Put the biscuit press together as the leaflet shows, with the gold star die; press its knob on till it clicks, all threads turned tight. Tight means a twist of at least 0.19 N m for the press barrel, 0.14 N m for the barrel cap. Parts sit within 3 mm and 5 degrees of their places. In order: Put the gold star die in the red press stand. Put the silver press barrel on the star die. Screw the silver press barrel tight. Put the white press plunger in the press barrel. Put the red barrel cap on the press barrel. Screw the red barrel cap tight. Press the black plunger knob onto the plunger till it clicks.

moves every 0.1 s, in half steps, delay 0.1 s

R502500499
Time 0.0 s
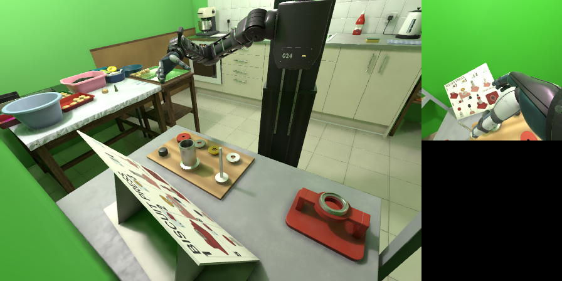C536 R464546422549534419413508451081t513490603i518589604m503590605r489590602l476588586e493556524

B502503496
B506509486
R504498495 B512519471
B518528456
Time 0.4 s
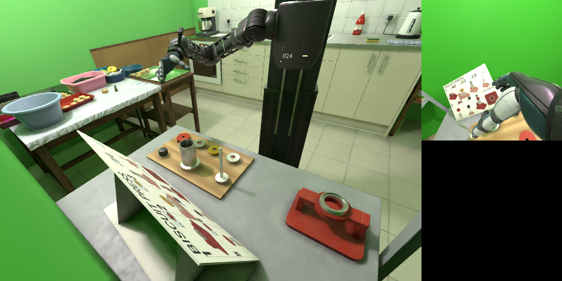C536 R463546424547533418412508453081t513490603i518589604m503590605r489590602l476588586e494556524

B523536443
B528541434
B532546426
B534548422
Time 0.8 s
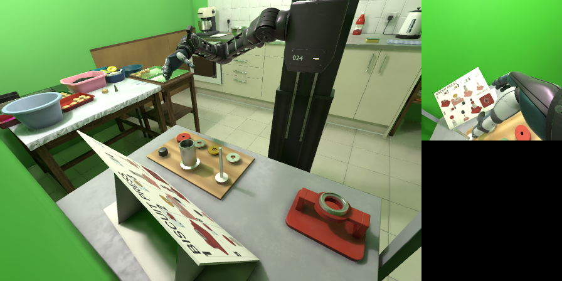C536 R467546430533534412406508468081t513490603i518589604m503590605r489590602l476588586e511556524

B533548422
B532547424
B530544429
B526538438
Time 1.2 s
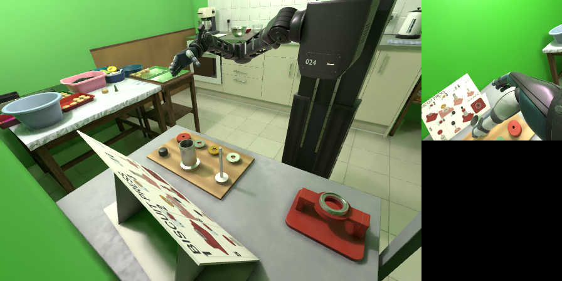C536 R473546438510534406401508492081t513490603i518589604m503590605r489590602l476588586e541556518

B521531450
B515524463
B509515478
hold
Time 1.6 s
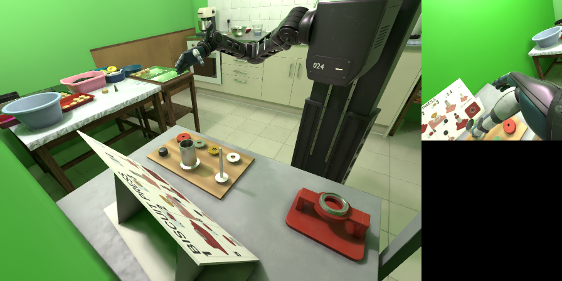C536 R475546441500534406400508503081t513490603i518589604m503590605r489590602l476588586e552556514

hold
hold
R501500498
hold
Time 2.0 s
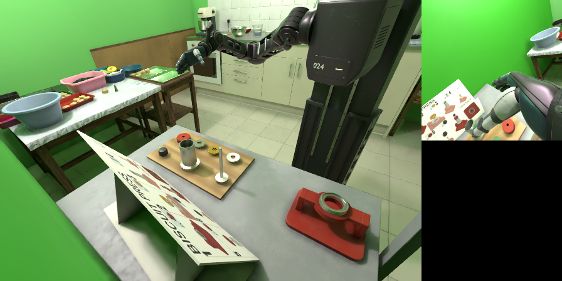C536 R475546442500533406400508503081t513490603i518589604m503590605r489590602l476588586e553556513

hold
hold
hold
hold
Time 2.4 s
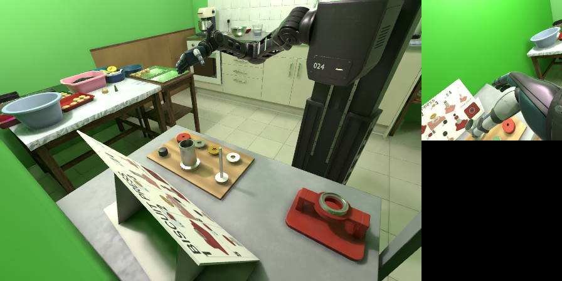C536 R475546442500534406400508503081t513490603i518589604m503590605r489590602l476588586e553556513

R502506497e500508500
R502520497e500522500
R499534497e500534500
R499536497e498536499
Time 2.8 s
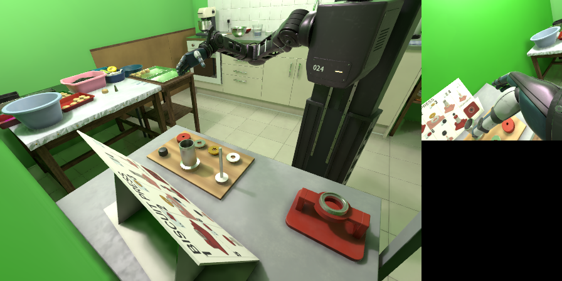C536 R476550442500534406400508503081t513490603i518589604m503590605r489590602l476588586e553559513

R499524497e498526499
hold
hold
hold
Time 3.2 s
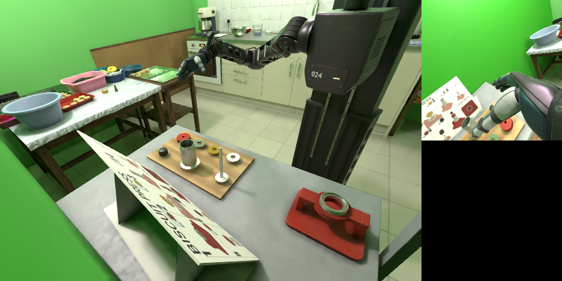C536 R475553442500534406400508503081t513490603i518589604m503590605r489590602l476588586e553563513

hold
Ri501500500r500493501l500499501
Rm501500500r500468497l501483506
Ri502500500m502500500r501447476l505456499
Rr502454458l506447476
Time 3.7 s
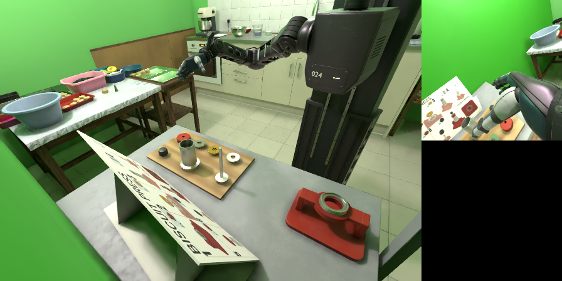C536 R475553442500534406400508503081t513490603i519589604m504590605r489570602l477578590e553563513

Rr502476461l504464460
Rr500496477l501487466
Rr500499494l500501485
Rr500500495l500501495
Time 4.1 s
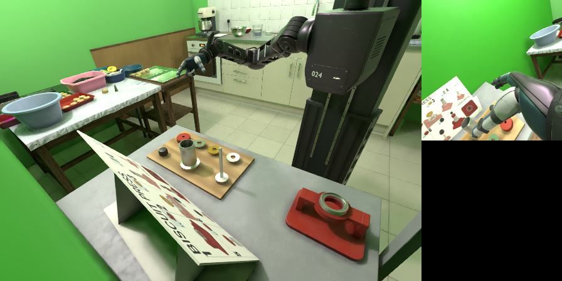C536 R475553442500534406400508503081t513489603i520589604m505590605r491534559l482533552e553563513

R502500497r501499497
R502500492500498500500r500501497
R503502483501496503500r500500499
R503504471501492503500e486510492
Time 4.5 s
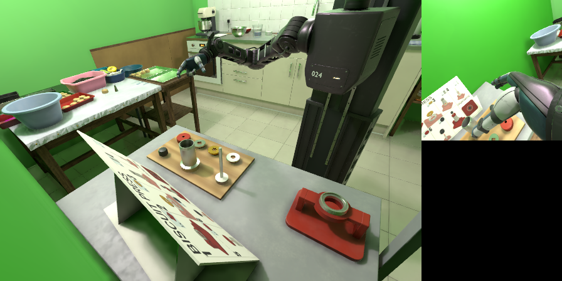C536 R476553441501534406400508502081t513489603i520589604m505590605r491534556l482533550e553563513

R506508462501488505500e482514487
R507508453501484505500e475518483
R511508442502480508500e473516482
R514508432501478510500e466516475
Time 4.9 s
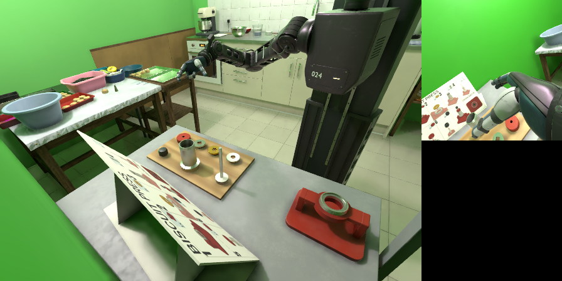C536 R477554432509535407400504492081t513489603i520589604m505590605r491534556l482533550e548565510

R517506422502474513500e460516472
R521506415503472515500e456516468
R527504409503468518500e451514465
R534502406506466522500e448510463
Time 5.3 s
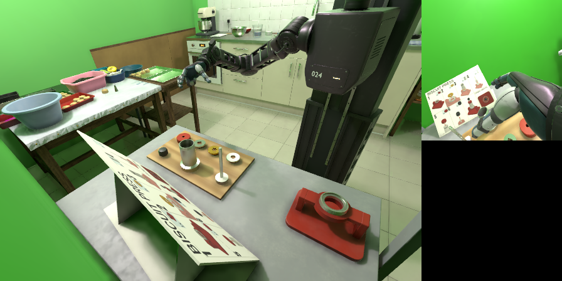C536 R481556419520537409403496477081t513489603i520589604m505590605r491534556l482533550e542568506

R539500405507462525500e442504460
R544498405507462527500e443498458
R550498406510460531500e442492457
R552498410510460534500e440486456
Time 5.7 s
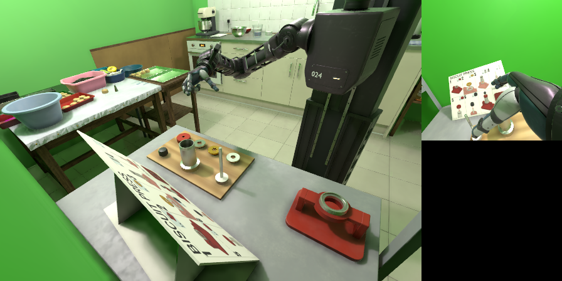C536 R490556398537548420416480449081t513489603i520589604m505590605r491534556l482533550e528568496

R554500418511460537500e442480457
R555502425512460539500e444472461
R556506435514460543500e446464462
R553510445515460546500e449456468
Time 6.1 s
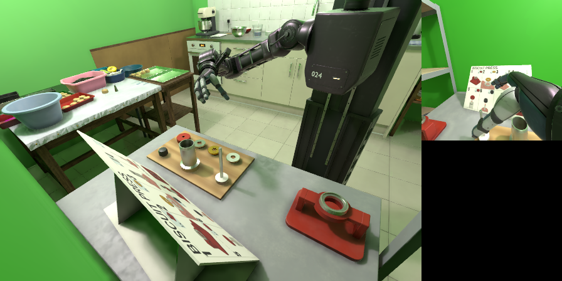C536 R501557384542564436440466427081t513489603i520589604m505590605r491534556l482533550e517563488

R548514456515462546500e454452471
R541518469516464544500e460448477
R534522478518466545500e464442479
R525526489518468545500e470440485
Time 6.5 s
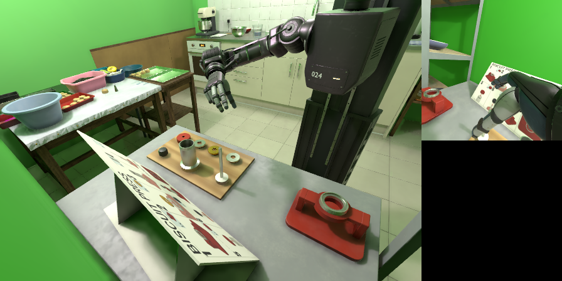C536 R508561379535580452468462413081t513489603i520589604m505590605r491534556l482533550e510556483

R517526498517470542500e477442491
R509528508518472541500e481440496
R501526514518476541500e487442499
R494526522517478538500e493446505
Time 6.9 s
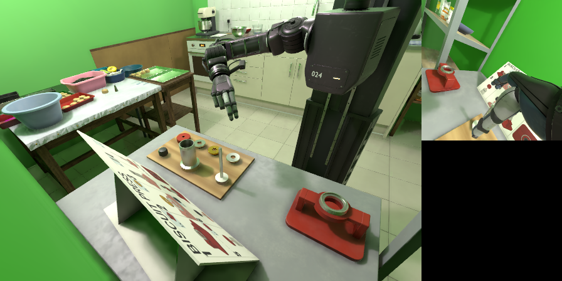C536 R510568380515594469499469405081t513489603i520589604m505590605r491534556l482533550e505542481

R489524526517480535500e497450510
R486524529517482531500e499454506
R484522532515484530500e502460508
R484520532514486527500e504462514
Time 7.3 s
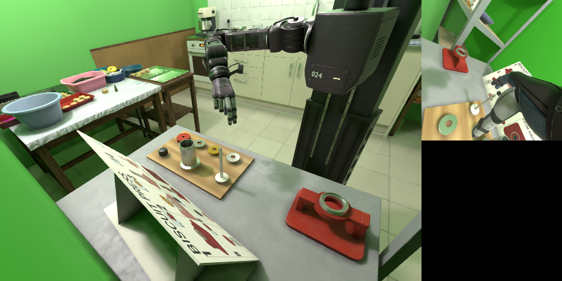C536 R506572386497598480517481403081t513489603i520589604m505590605r491534556l482533550e504533483

R484518532512488523500e505470515
R484514532512490519500
R485512530512490516500
R487512527510492515500
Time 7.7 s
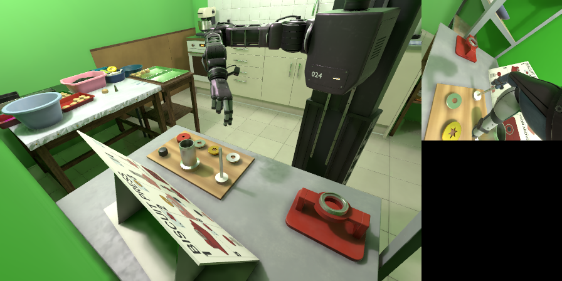C536 R502576392485598487526491404081t513489603i520589604m505590605r491534556l482533550e506529486

R489510523508494514500
R491508520507494511500
R492506518505496507500
R495504513503496506500
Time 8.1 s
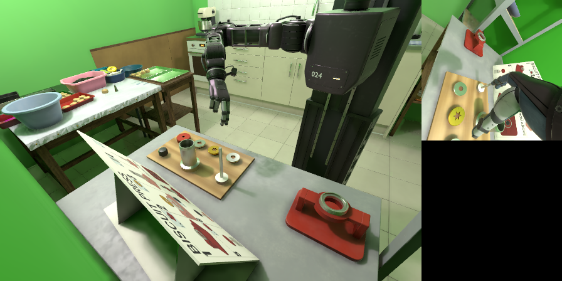C536 R500577397477597491531498405081t513489603i520589604m505590605r491534556l482533550e507529488

R498502508502498504500
hold
R500500500502500501500
hold
hold
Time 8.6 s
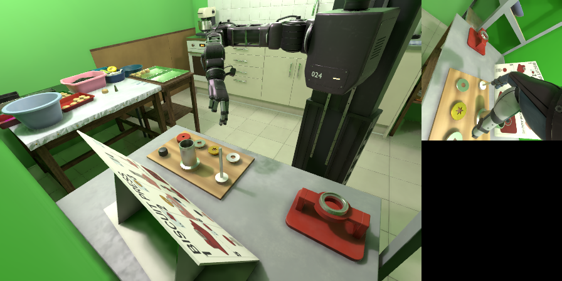C536 R499578398476597492532500405081t513489603i520589604m505590605r491534556l482533550e508529489

hold
hold
hold
R504498498
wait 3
R499510497500506496500t500508501i500492501m500492500
R496524495502512492500t500512501m500488500
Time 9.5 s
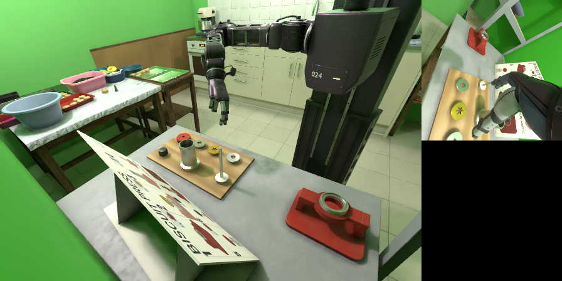C536 R499578398476597492532500405081t513490603i520589604m505589605r491534556l482533550e507529488

R490540494504518489500t500508501m500489500
R486548492505524484500t500505500i500495500m500495500
R483556493504528481500t500503500i500498500
R482558494502530480500t500513501i500494501m500495500r500500498l501500498
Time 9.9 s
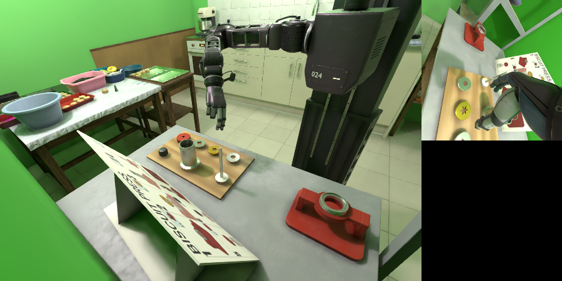C536 R497586397484599497519500402066t513500605i520579605m505578605r491534556l482533550e506532485

R484558495502528480500t500505500i500498500m500497500r500500499l501500500
R487552495501526482500t500511500i500494500m500493499r500500498l501500498
R493542496501520487500t500494499i500501499m500502500r500500501l500500501
R499528497501514491500
